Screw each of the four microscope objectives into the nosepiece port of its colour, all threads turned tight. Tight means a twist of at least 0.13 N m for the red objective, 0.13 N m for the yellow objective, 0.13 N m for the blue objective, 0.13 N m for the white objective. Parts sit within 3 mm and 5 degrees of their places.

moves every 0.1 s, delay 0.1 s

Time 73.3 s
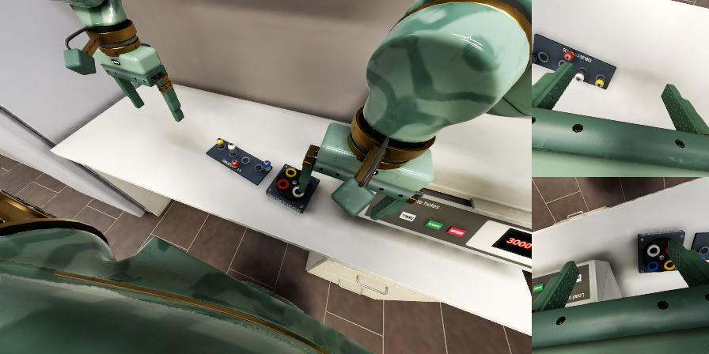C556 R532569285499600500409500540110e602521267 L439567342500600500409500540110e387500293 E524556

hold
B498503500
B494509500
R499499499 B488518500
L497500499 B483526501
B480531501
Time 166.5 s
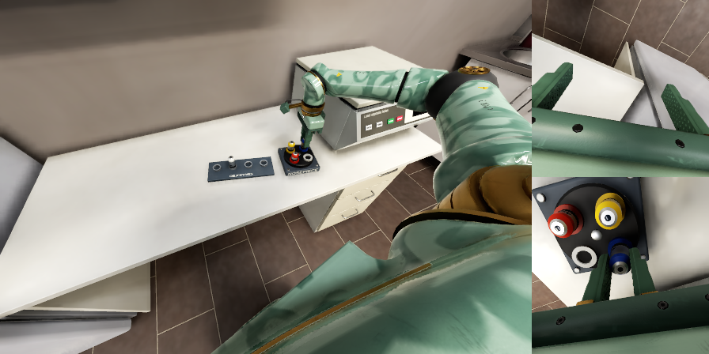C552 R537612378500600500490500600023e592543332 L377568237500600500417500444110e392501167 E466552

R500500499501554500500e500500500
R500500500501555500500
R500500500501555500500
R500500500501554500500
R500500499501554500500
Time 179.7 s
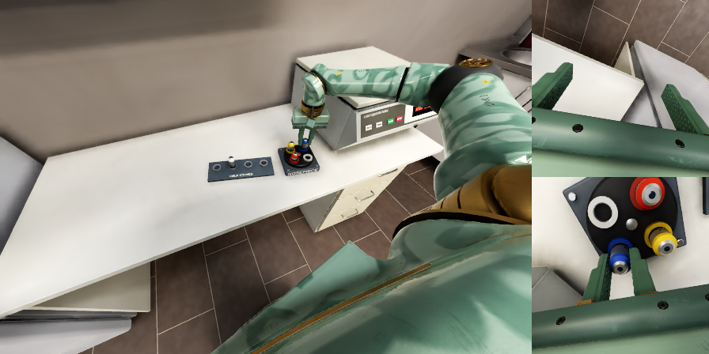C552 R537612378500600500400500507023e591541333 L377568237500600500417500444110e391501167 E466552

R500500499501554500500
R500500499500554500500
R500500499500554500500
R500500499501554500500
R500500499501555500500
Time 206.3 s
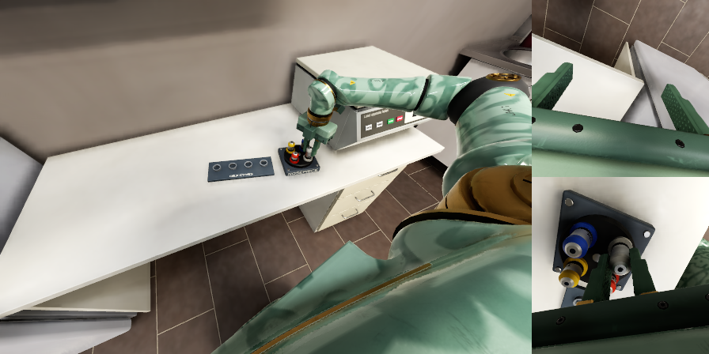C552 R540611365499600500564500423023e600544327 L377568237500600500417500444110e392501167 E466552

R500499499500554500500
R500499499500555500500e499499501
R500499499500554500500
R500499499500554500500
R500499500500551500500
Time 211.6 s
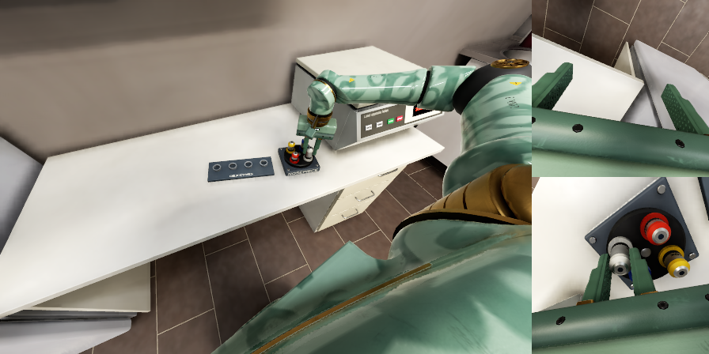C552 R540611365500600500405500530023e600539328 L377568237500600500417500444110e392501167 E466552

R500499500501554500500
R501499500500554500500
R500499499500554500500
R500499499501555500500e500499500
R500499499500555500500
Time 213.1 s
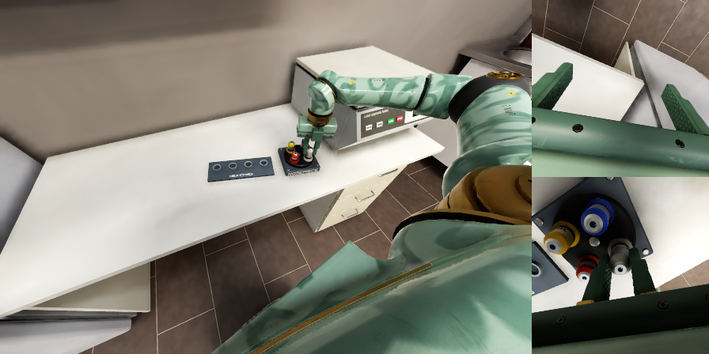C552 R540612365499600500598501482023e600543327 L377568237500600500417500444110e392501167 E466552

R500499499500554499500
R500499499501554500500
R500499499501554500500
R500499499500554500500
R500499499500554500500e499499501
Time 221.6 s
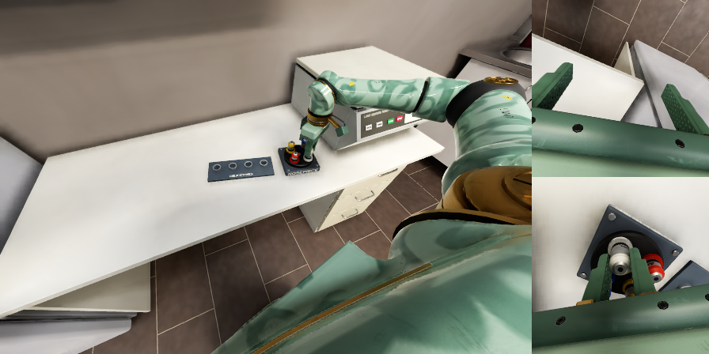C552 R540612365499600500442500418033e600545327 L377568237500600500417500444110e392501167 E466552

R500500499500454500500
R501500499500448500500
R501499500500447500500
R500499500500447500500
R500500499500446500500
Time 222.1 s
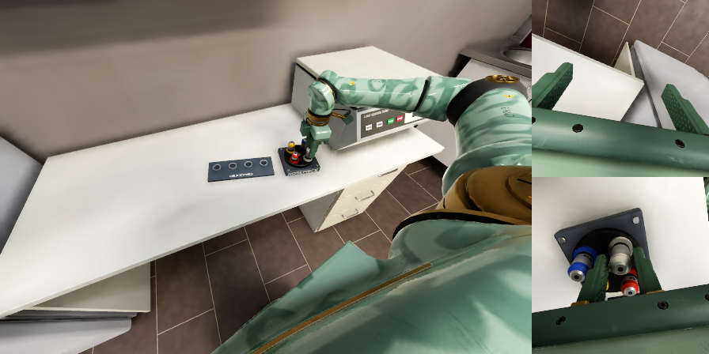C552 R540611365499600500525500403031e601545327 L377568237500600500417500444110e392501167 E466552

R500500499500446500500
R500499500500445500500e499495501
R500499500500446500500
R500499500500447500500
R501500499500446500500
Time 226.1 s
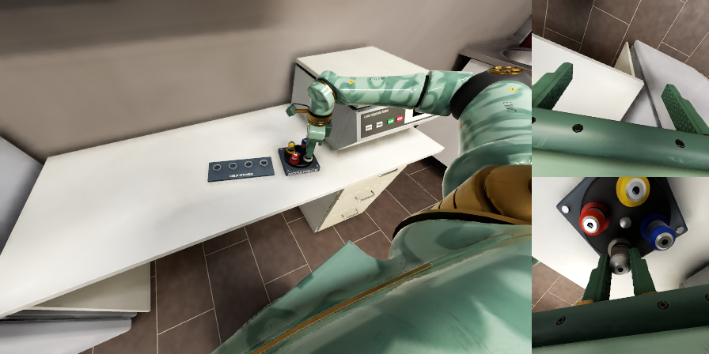C552 R540612365499600500530500595023e600542327 L377568237500600500417500444110e392501167 E466552

R501500499501555499500e500500500
R501500499501556500500
R501500499500555500500
R500500499500556499500
R500500499500556499500
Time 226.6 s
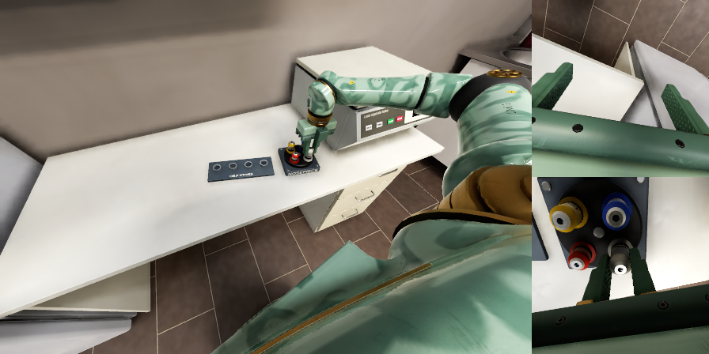C552 R540612365499600500597501524023e600543327 L377568237500600500417500444110e392501167 E466552

R500500499500556500500
R500500499500555500500
R500500499500556499500e499499501
R500500499500556500500
R500500499501557500500
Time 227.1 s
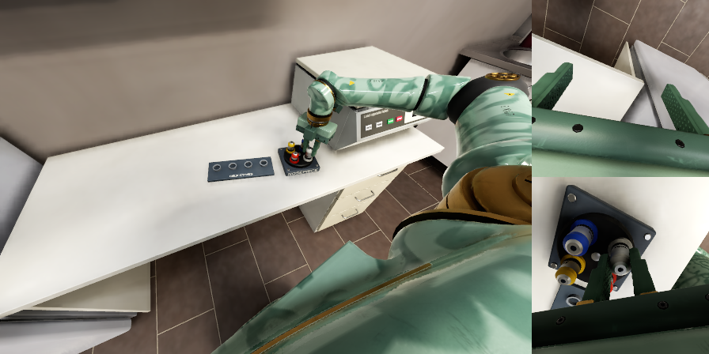C552 R540612365499600500570500428023e600544327 L377568237500600500417500444110e391501167 E466552

R500500499500555499500
R500500499500554500500
R500500499500546500500
R500500499500537500500
R500500499500525500500
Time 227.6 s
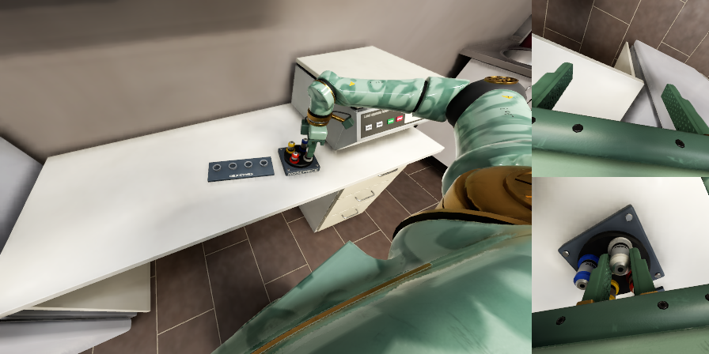C552 R540612365500600500484500401023e600545327 L377568237500600500417500444110e392501167 E466552

R500500500500514500500
R500499500500506500500
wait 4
R499499500
hold
hold
R499499500500506500505
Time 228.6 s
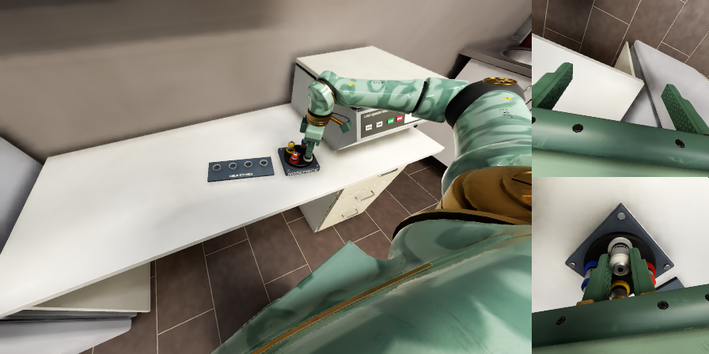C552 R540612365500600500466500406023e600546327 L377568237500600500417500444110e391501167 E466552

R499499500500512500500
R500499500500513500500
R500499500501511500500
hold
R500499499500503500500
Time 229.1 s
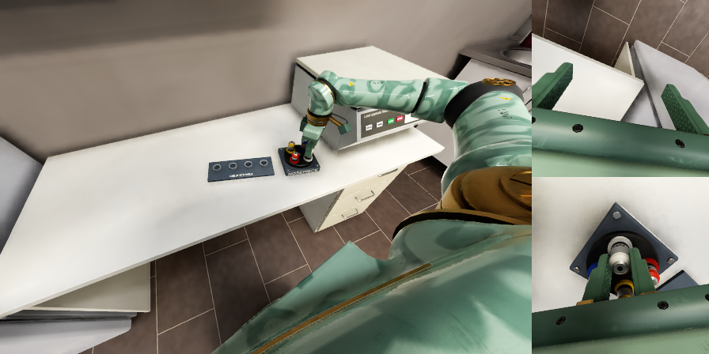C552 R540612365500600500453500412023e600546327 L377568237500600500417500444110e392501167 E466552

hold
hold
R501499499500501500519
hold
hold
R500499500500501500500
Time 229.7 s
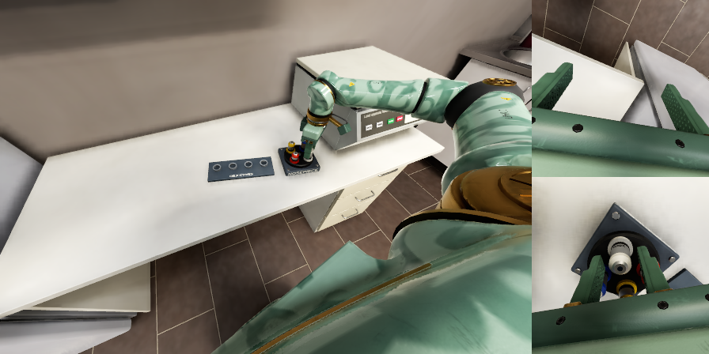C552 R540612365500600500451500413042e600546327 L377568237500600500417500444110e392501167 E466552

hold
R500498500
R500492499
R500481499
R500468500
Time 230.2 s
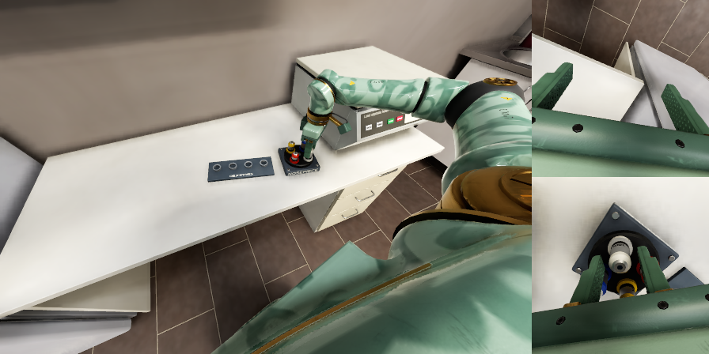C552 R540610365500600500450500413042e601546327 L377568237500600500417500444110e392501167 E466552

R500456500
R500453500e500485501
R500459500
R500473500
R500488500
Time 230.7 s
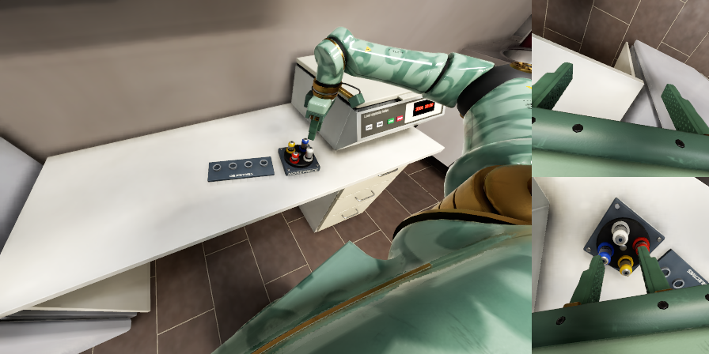C552 R540589365500600500450500413042e601539326 L377568237500600500417500444110e392501167 E466552

hold
hold
hold
hold
hold
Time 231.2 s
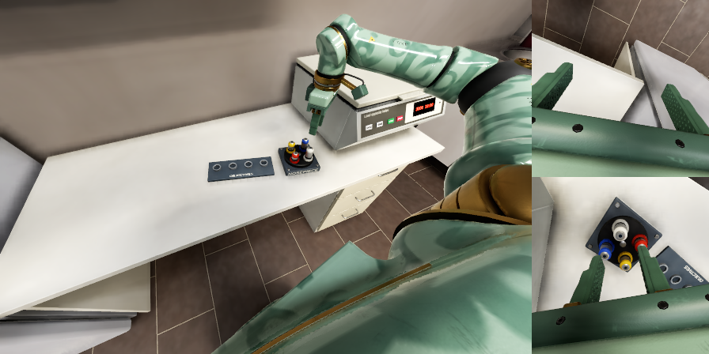C552 R540586365500600500450500413042e601539327 L377568237500600500417500444110e392501167 E466552

hold
R500500499
hold
hold
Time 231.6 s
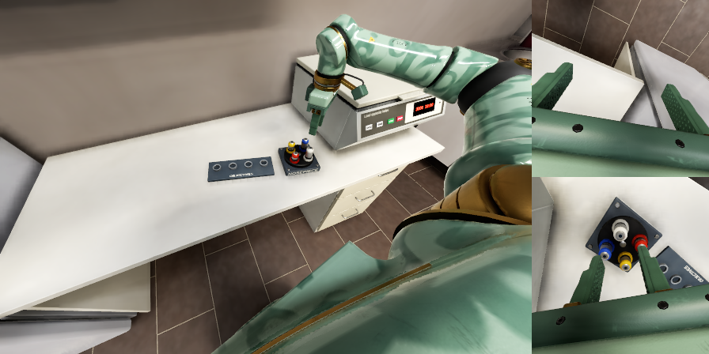C552 R540587365500600500450500413042e601539327 L377568237500600500417500444110e392501167 E466552

hold
hold
hold
hold
hold
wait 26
done
